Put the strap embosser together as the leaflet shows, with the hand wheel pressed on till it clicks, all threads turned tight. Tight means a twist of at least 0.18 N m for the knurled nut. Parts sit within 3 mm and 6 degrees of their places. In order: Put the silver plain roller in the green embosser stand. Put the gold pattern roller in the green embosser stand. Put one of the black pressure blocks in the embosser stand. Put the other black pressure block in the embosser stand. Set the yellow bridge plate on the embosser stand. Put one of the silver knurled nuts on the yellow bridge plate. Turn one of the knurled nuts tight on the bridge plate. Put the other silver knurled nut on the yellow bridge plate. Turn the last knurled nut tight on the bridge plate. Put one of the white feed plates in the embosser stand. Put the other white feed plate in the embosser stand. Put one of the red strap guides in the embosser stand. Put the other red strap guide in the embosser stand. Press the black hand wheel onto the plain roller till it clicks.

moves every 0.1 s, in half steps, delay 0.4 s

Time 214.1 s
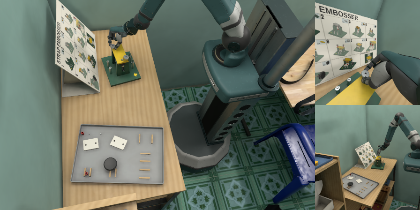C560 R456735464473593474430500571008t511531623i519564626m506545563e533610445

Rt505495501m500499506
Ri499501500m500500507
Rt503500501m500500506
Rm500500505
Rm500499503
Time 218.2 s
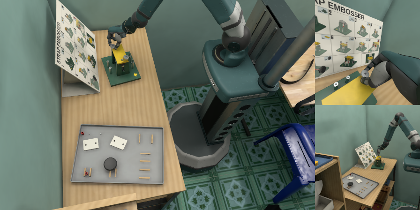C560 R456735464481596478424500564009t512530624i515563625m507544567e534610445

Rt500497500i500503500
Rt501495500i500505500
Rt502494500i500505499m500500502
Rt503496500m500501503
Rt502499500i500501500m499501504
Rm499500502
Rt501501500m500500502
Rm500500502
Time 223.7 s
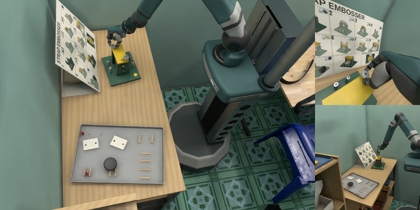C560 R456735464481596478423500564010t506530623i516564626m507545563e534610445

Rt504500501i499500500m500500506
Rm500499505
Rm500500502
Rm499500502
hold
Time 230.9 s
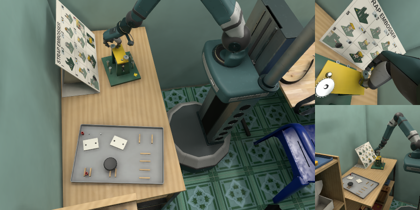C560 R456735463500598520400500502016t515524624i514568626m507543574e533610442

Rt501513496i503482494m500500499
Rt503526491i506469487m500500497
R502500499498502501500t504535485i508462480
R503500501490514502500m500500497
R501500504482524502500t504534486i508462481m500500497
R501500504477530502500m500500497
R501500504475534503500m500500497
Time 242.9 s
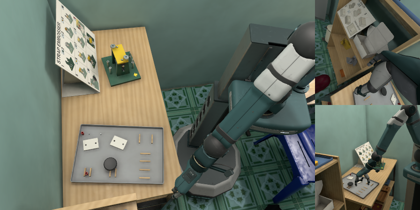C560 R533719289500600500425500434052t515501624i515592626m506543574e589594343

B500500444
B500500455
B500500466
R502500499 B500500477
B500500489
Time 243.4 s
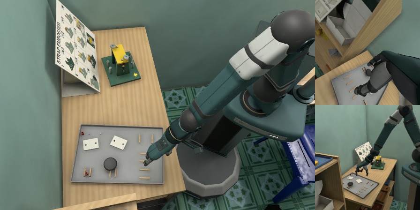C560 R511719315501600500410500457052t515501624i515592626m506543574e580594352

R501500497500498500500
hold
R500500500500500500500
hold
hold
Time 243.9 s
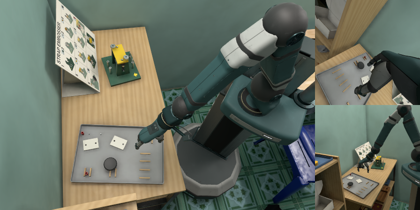C560 R505719327500600500406500467052t515501624i515592626m506543574e577594356

R493510505498504501500
R482522509496510500500
R464542518493518498500
R448560526491524499500
R439572531489528498500
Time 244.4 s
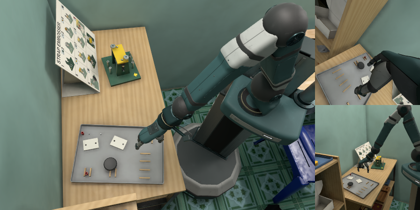C560 R505719326500600500406500467052t515501624i515592626m506543574e577594356

R434576535487530499500
R435578537485530501500
R435578537485530501500
R433578538485530501500
R435578537485528501500
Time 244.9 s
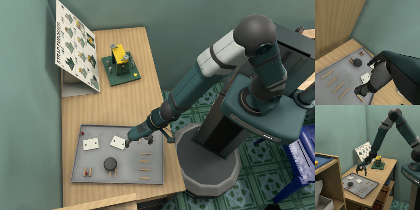C560 R493733331502600491401500485052t515501624i515592626m506543574e562602355

R442574534488524502500
R453566528491520503500
R471548519494512502500
R485530512496506501500
R496514506
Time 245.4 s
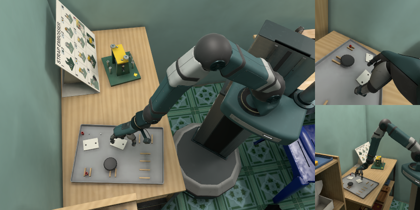C560 R476754340498598479401501511052t515501624i515592626m506543574e542620356

R499504503
hold
R500500500500500500500
hold
R500500500
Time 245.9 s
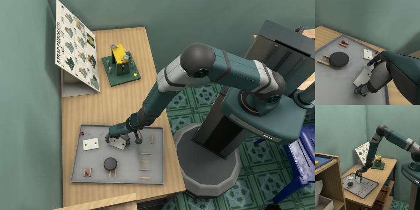C560 R471763343495597475402500519052t515501624i515592626m506543574e535631358

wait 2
R498508501
R498518501
R498522501
R500522500
R500516500
R500510500
R500506500
hold
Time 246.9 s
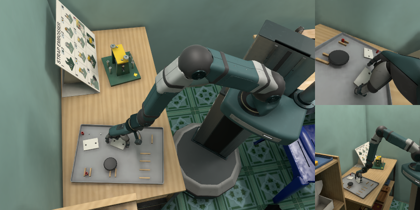C560 R470766343495597475402500519052t515501624i515592626m506543574e533634358

Rt500506500i500496500
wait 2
Rt500506500i500495500
Rt500507500
Ri500495500
Rt500506500i500494500
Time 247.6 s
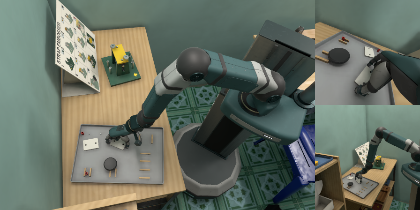C560 R470768343495597475402500519047t516504624i515589625m506543574e533635358

Rt499502500i499499500
Rt500506500i500496500m500500499
Rt500510500i500492500m500500497
Rt500513500i500489500
Rm500500497
Rt500513500i501488500m500500497
Rm500500497
R501506502m500500497
hold
Rm501500497
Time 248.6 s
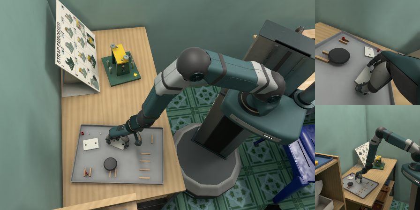C560 R470768343495597475402500519043t516507624i515587625m506543571e533635358

R500504500504496500500
R500504500508490499500i500489500m500500497
R499502498510486498500
R499502498512486498500t498513500m500501498
R499502498508488499500
hold
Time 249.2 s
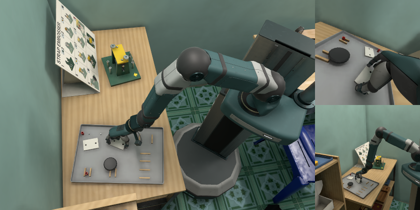C560 R470768343496597477402500517043t517507624i516586625m507544566e533635358

hold
hold
R502500499t498511499i501489500m500501499
R502496499t498510500i501490500
R500490500i501491500
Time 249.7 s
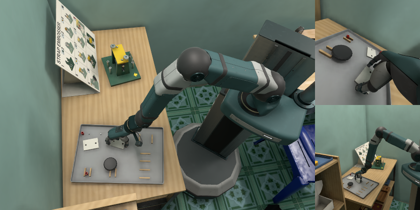C560 R470768343499599483400500509043t516508625i515587625m507545564e533635357

R500484500t501509500
R500478500
R500474500i500492500
R500476500t501508500m500499501
R500480500
R500488500
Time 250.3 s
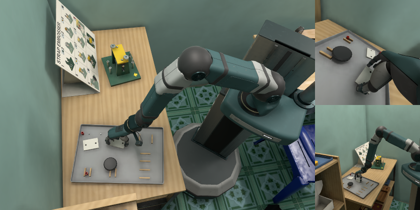C560 R470766343499599483400500509043t514508625i515587625m507545563e534633357

hold
hold
hold
hold
hold
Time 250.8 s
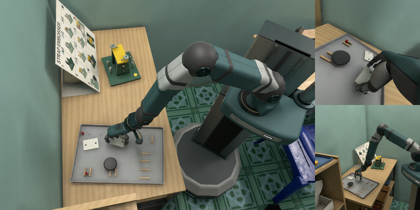C560 R470761343498599483400500509043t515508625i515587625m507545563e536629358

hold
R497498516500504500500
R494494534499508498500
R487488562498516494500
R479484589497524491500
R477480605495530491500
R475478612495530491500
R476478613495530491500
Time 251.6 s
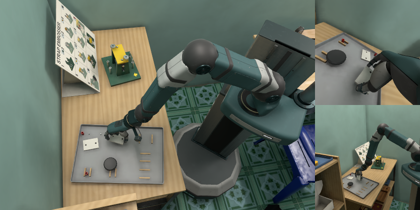C560 R469760347499598483401501513043t515508625i515587625m507545564e536629359

R477478615495530491500
R477478615495530491500
R477480615495530491500
R477480615493530492500
R477480617493528494500
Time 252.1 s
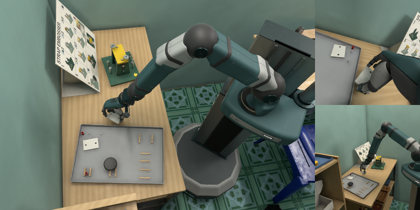C560 R463755374502597477408510538043t515508625i515587625m507545564e537627372

R479478616495526493500
R478480615493526492500
R478478615493526492500
R478480615493526494500
R478478615493526494500
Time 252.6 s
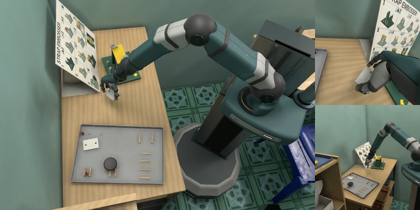C560 R457749403502596471422520560043t515508625i515587625m507545564e538628386

R478480613493526494500
R479484606494524496500
R482492594494520496500t502508500m500500501
R487506569497514497500
R494520541499508498500
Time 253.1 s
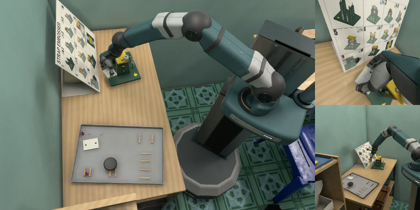C560 R451744431501593464440529574043t515508625i515587625m507545564e538637399

R498524518
R500518506
R501510502
hold
hold
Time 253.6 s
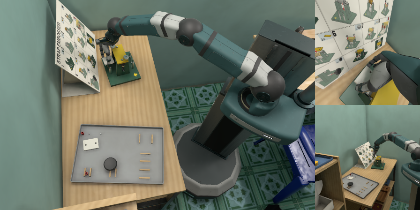C560 R447745449499592460452534580043t516507625i515587625m507545564e537653408

hold
hold
R500500500500500500500
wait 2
R500504500501500502500
R500510500501500504500t499508499
R499514498
R500516500
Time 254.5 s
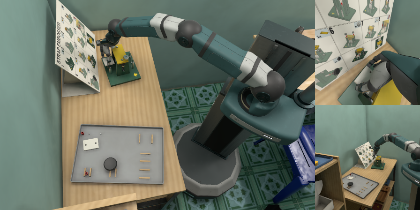C560 R447747450499592461451534581043t516507625i515587625m507545564e536655409

R500514500
R502512499
hold
hold
hold
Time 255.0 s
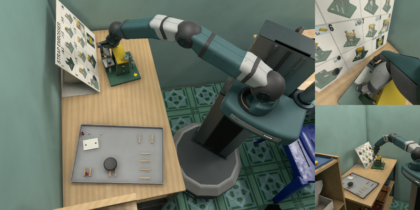C560 R447750449497592461451533581044t515507624i515586625m507545564e536656409

Rt500507500i500496500
Rt500502500i500499500
Rt500494500i500505500
R500500500t500491500i500507500
Rt500491500i500508500
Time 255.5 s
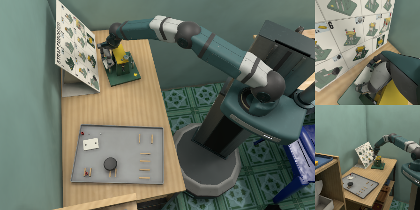C560 R447751449497592461451532581040t515509624i515584625m507545564e536656409

Rm500499504
Rt500497500m500499507
Rm500499507
Rm500500505
Rt500501501m500500503
